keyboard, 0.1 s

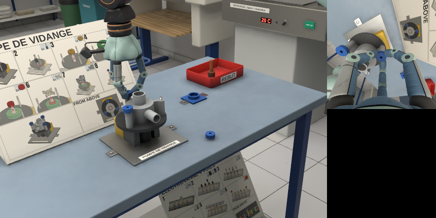R -115 388 905, 2 100 -4, 28 3 96, 18, tips 0 -18 146, 16 6 146, -12 11 146. Base. Camera 514, -2 44 90, 100 5 0

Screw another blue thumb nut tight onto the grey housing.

> thumb 0 -4 1 index 4 2 1 middle -3 4 1
